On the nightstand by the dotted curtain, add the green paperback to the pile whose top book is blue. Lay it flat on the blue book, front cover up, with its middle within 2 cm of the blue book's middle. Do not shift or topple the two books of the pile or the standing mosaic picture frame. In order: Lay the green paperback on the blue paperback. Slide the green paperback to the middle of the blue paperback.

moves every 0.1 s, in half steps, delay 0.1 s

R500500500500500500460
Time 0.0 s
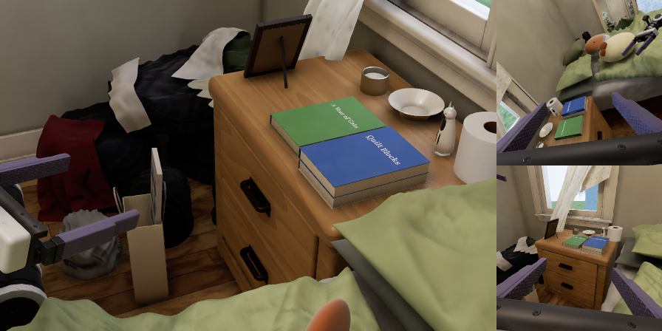C536 R453631418560528575574515435128e342618394 L441586560564528428424537447128e343615592

R504500506497500497460
R510502514491498490460
R523504532484496486500
R536506553481494482460
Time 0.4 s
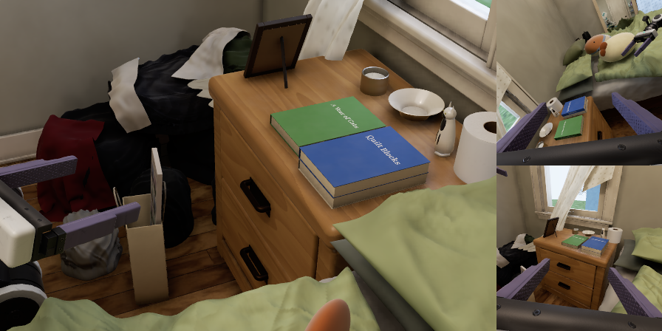C536 R455632421561529574575508435105e343619395 L441586560564528428424537447128e343615592

R546506568482492481462
R549508577481492482500
R551508582479492482500
R551506582479492482500
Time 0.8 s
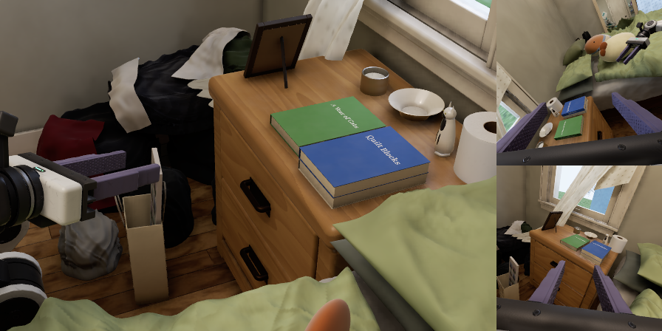C536 R465634437561531573579487440056e349624397 L441586560564528428424537447128e343615592

R550508584481492482500e555532518
R550508586480492484500e559532524
R551508587478492484500e566528524
R551508587478490484500e569526527
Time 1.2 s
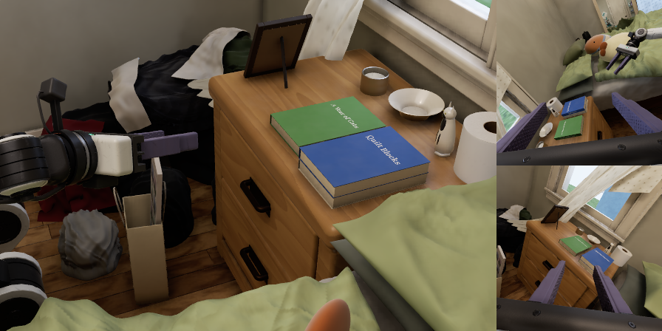C536 R478635459560534572579465450056e365632402 L441585560564528428424537447128e343615592

R552510585480490484500
R552512585480490484500
R550514584478490485500
R550514584478490485500
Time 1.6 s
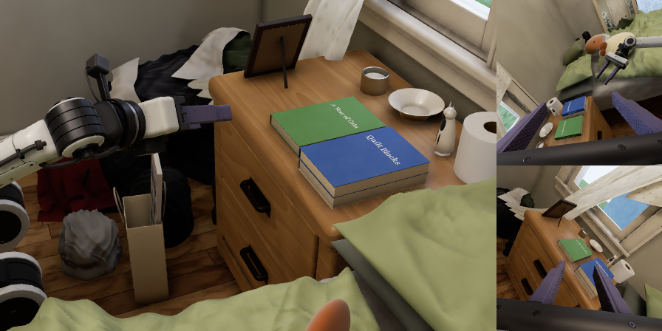C536 R489638478559538571577448464056e382637410 L441586560564528428424537447128e343615592

R550514584479488486500
R551516582479488486500
R552518579478490485500
R552520579478490485500
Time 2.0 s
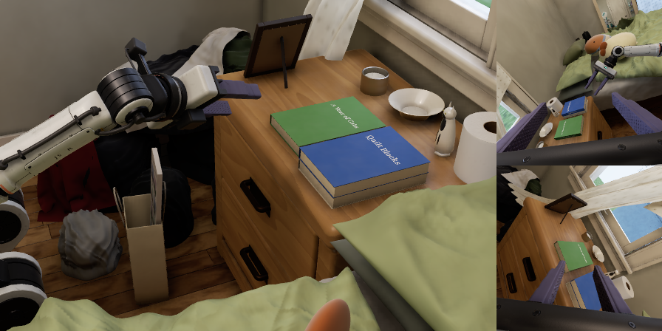C536 R500640494558542570574436478056e394637417 L441586560564528428424537447128e343615592

R551520576478490485500
R552522572478490485500
R553524570479490486500
R553526566479492486500
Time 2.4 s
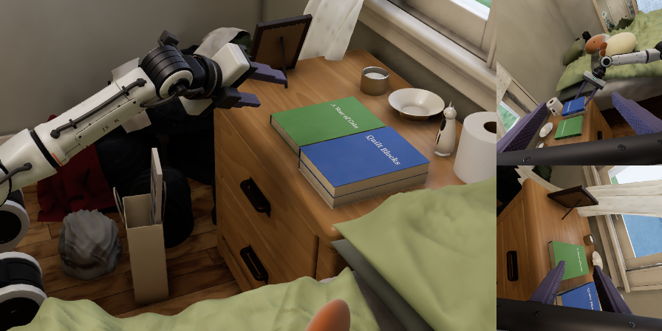C536 R513645513557547567565424498056e412633431 L441586560564528428424537447128e343615592

R551528563478492485500
R553530560478492485500
R555532554478492485500
R552534551478492485500
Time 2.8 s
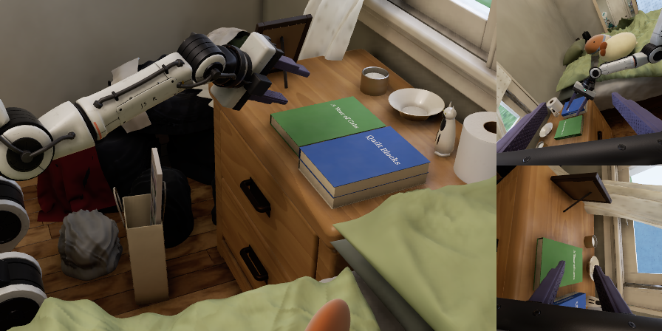C536 R523650525559551563556418513056e421628439 L441586560564528428424537447128e343615592

R547532541478492485500
R538528531479492486500
R527522518481494487500
R516514510484496490500
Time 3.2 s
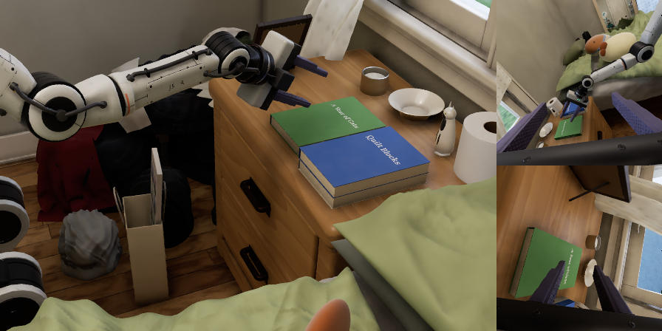C536 R533656533561554558545416530056e431618449 L441586560564528428424537447128e343615592

R507508505489498494500
hold
R500504500
hold
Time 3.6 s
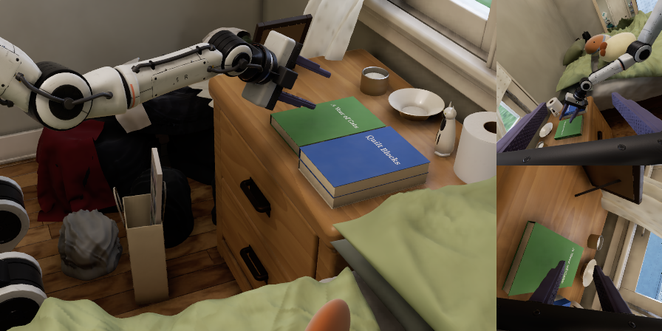C536 R535658534563555555541416536056e433616451 L441586560564528428424537447128e343615592

hold
R506516502
R517542506
R517550506
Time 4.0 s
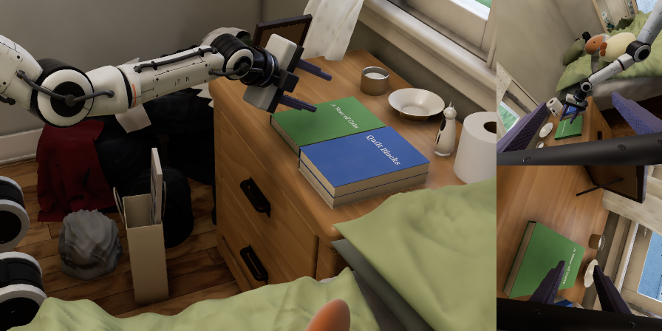C536 R537662535563555555541416536056e435613453 L441586560564528428424537447128e343615592

R508540503
R495524496
R480514491
R460514481
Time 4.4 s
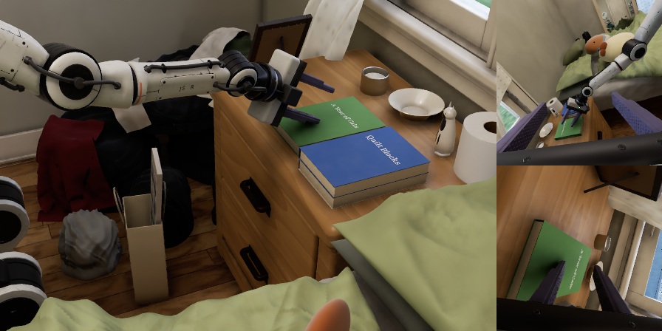C536 R536667535563554556540416536055e435613454 L441585560564528428424537447128e343615592

R444514473e450564450
R435514468e444562448
R433514469
R440514472
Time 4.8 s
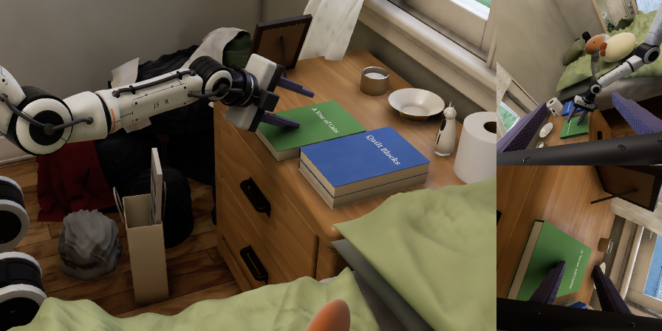C536 R524667529563554556540416536055e423626444 L441586560564528428424537447128e343615592

R453514477
R469514485
hold
R493514495
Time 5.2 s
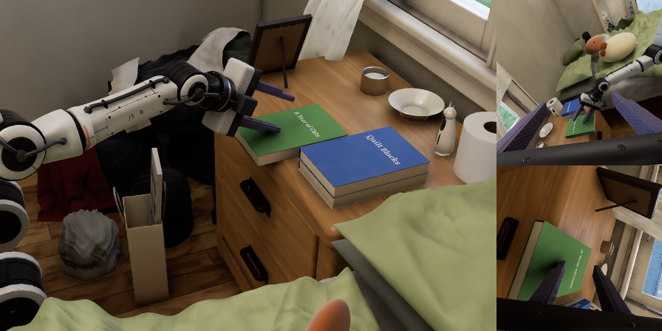C536 R517667526564553556540415535055e417630441 L441586560564528428424537447128e343615592

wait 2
R490504492503500497500
R483486488511500487500
R467474479518500481500
R446472474518500479500
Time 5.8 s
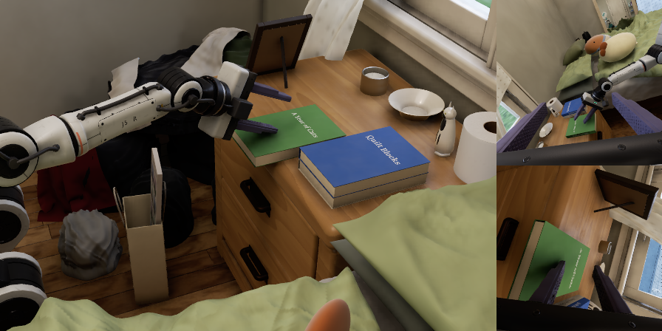C536 R515666525566548558536412532056e413632438 L441586560564528428424537447128e343615592

R431482466519500477500
R428490463521500478500
R431506466521500478500
R439526469520500475500
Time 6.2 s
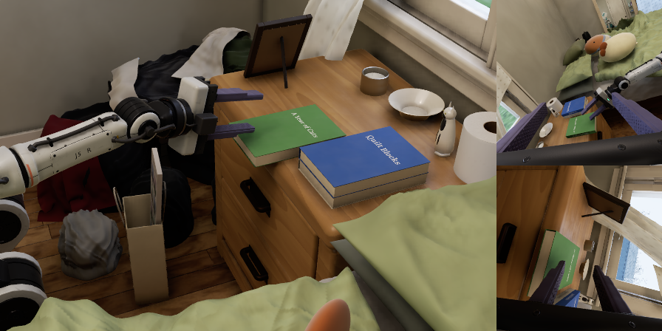C536 R500661517572525564519403516056e392638425 L441585560564528428424537447128e343615592

R455546477520500475500
R477560487521500478500
R506560500514500484500
R532548512
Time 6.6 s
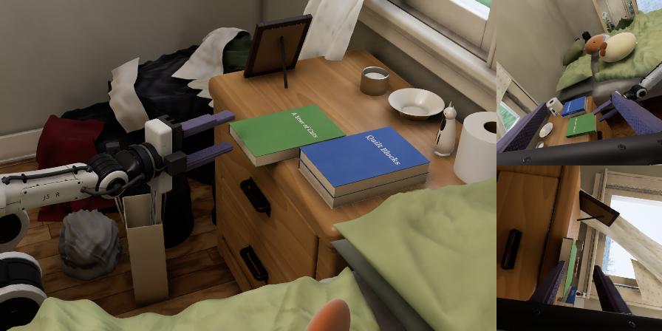C536 R492673513575502566502400502056e393638424 L441586560564528428424537447128e343615592

R546528521
R549512522
R543502518
R529500513
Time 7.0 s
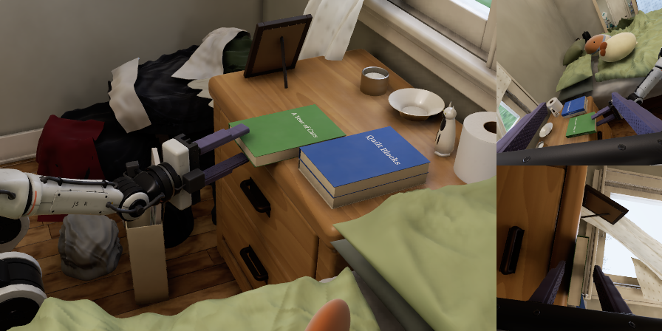C536 R501677517575500566500400500056e403636431 L441586560564528428424537447128e343615592

R516500508
R506500502500500500500
hold
hold
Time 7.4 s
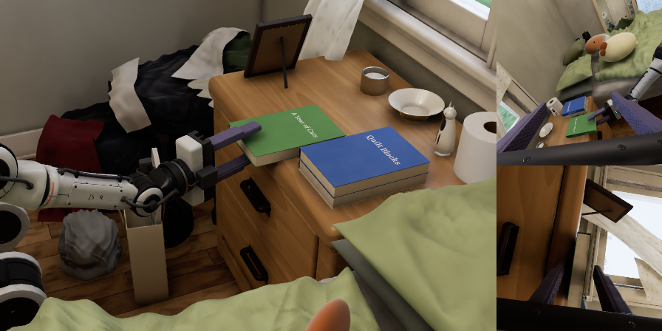C536 R505677519575500566500400500056e408634434 L441586560564528428424537447128e343615592

R500500500500500500460
R500500500500500500460
R500500500500500500460
R500500500500500500460
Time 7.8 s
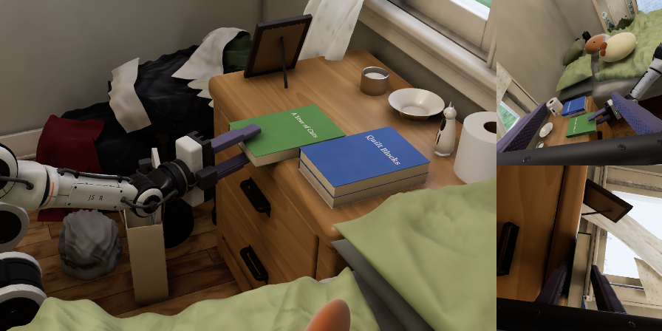C536 R505677519575500566500400500024e407634434 L441586560564528428424537447128e343615592

R500500500500500500476
hold
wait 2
R500490500
R500478500
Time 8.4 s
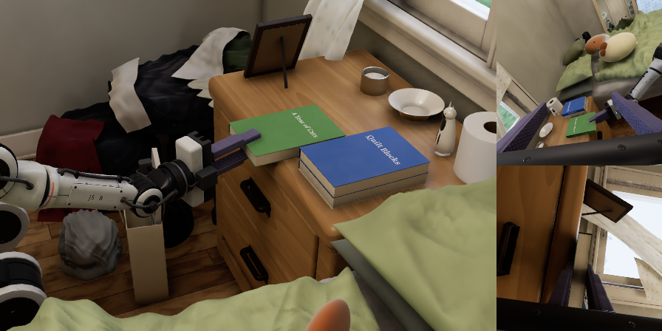C536 R505677519575500566500400500023e407634434 L441586560564528428424537447128e343615592

R500458500
R504444495
R517434476
R530436453503500497500
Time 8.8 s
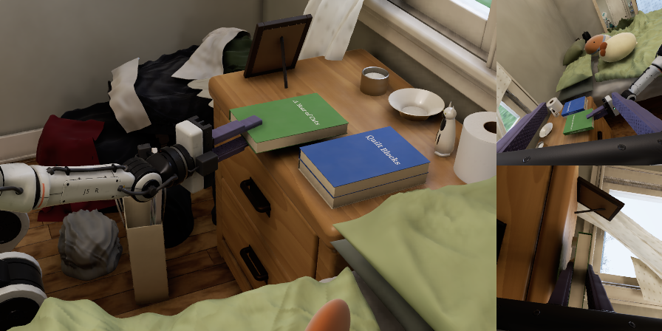C536 R507666517575502566501400501023e404636427 L441586560564528428424537447128e343615592

R544460433
R553486419
R557498414
R556500416501502498500e538478459
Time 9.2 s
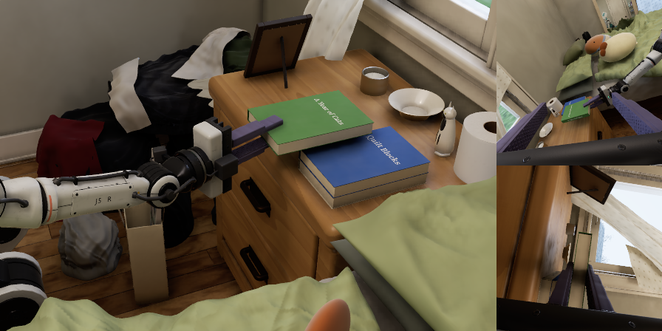C536 R518662500575500566500400500023e412632413 L441586560564528428424537447128e343615592

R551500425e532478469
R543502435e530480475
R530500453
R518498473
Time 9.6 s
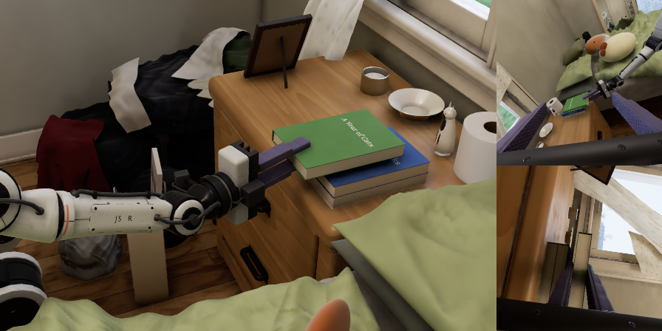C536 R527662486575500566500400500023e418628408 L441586560564528428424537447128e343615592

R509498488
hold
hold
hold
hold
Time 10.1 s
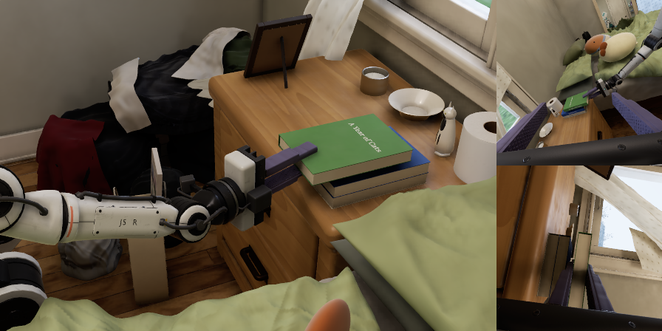C536 R528662484575500566500400500023e419627407 L441586560564528428424537447128e343615592

hold
R499498502
hold
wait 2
R500506500
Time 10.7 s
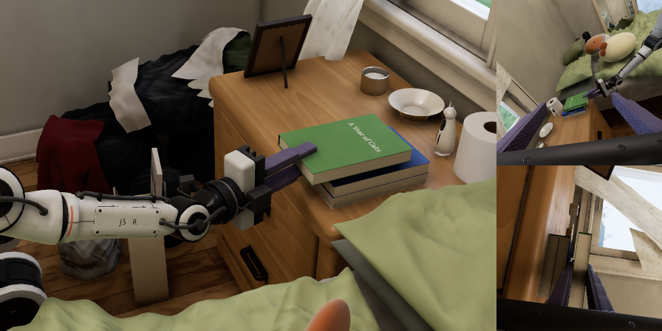C536 R528662484575500566500400500023e419627407 L441586560564528428424537447128e343615592

R498516499
R497516501
R500510500
R500506500
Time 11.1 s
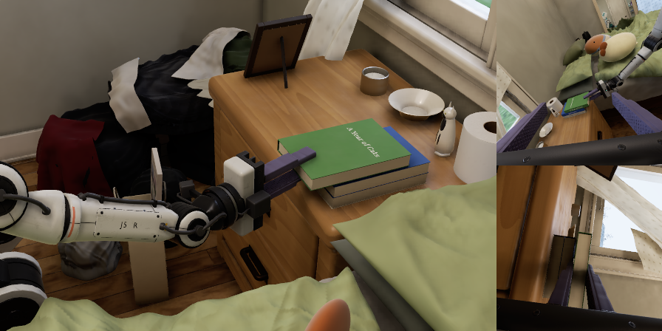C536 R528665484575500566500400500023e420627409 L441586560564528428424537447128e343615592

hold
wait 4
R501500498
hold
hold
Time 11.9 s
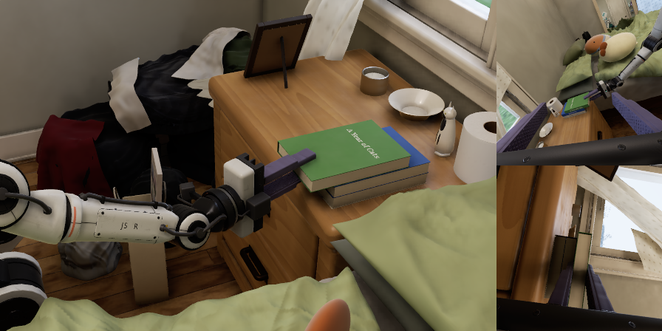C536 R528666484575500566500400500023e420627409 L441586560564528428424537447128e343615592

hold
R501500498500500500523
hold
hold
hold
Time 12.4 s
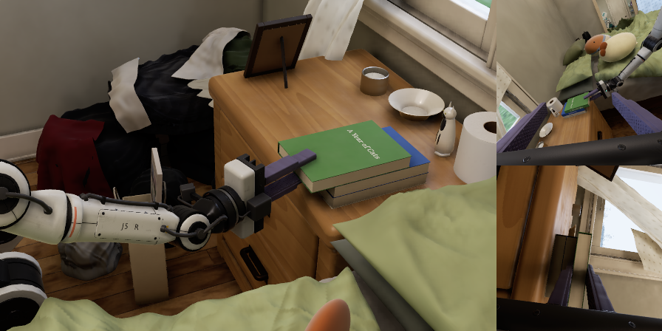C536 R528666484575500566500400500044e420627409 L441586560564528428424537447128e343615592

R499500502
hold
R488502498
R466502494
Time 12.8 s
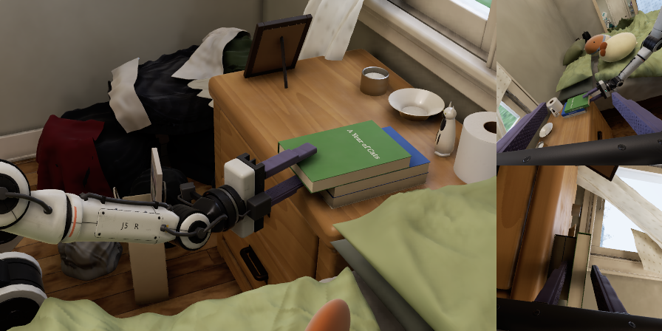C536 R528665484575500566500400500046e419628409 L441586560564528428424537447128e343615592

R453500489
R448498490500500500500
R458492491
R478476496
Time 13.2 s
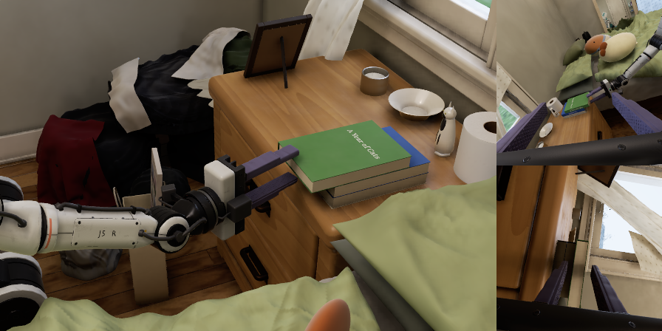C536 R519666482575500566500400500046e412630403 L441586560564528428424537447128e343615592

R494466500
R504468501
R511478504
R517490506
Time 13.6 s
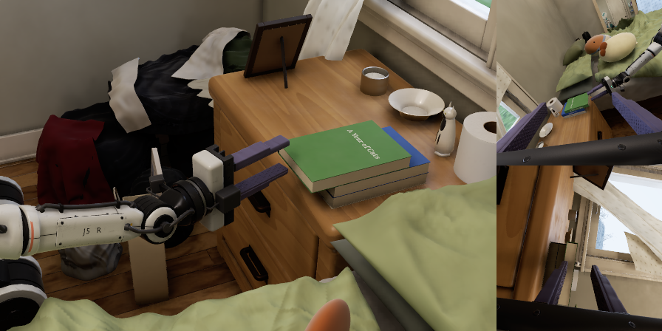C536 R517659482575500566500400500046e409629399 L441586560564528428424537447128e343615592

R522498510
R531500514
R539500516
R538500518
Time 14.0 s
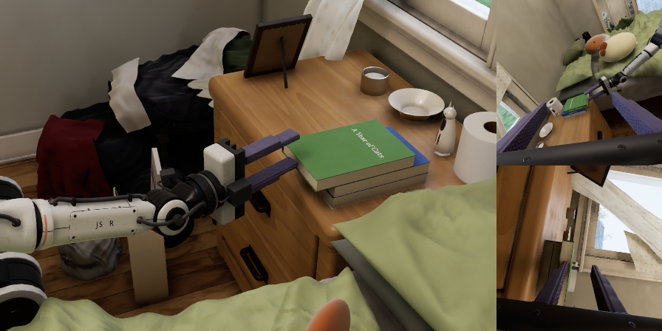C536 R523658484575500566500400500046e415628403 L441586560564528428424537447128e343615592

R533500514
R522500510
R511500506
hold
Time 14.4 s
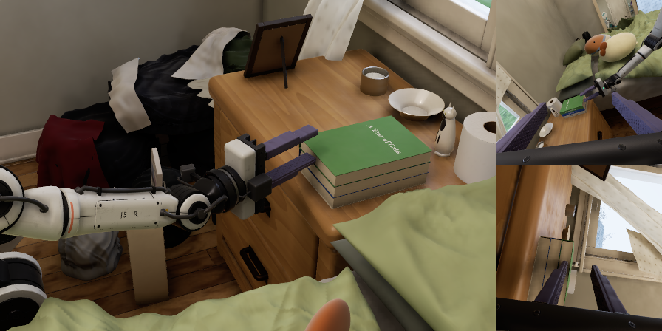C536 R529658487575500566500400500046e420627407 L441586560564528428424537447128e343615592

R501500498
R499500497
hold
hold
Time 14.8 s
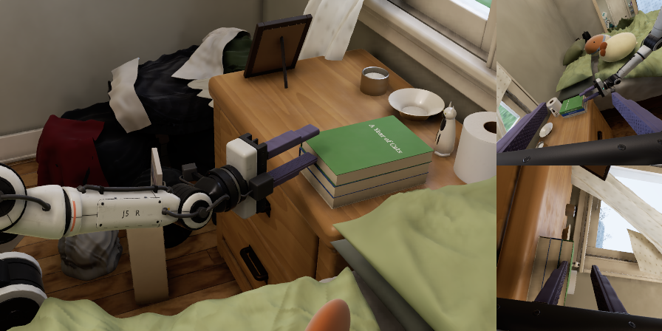C536 R529658487575500566500400500046e420627407 L441586560564528428424537447128e343615592

hold
R492496493500500500540
R480490484500500500540
R469482474500500500540
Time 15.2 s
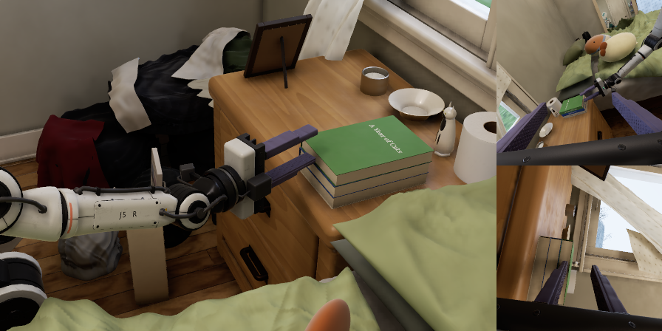C536 R528658486575500566500400500046e419627406 L441586560564528428424537447128e343615592

R460474464500500500540
R458466463500500500540
R459462466501500498540
R463460467
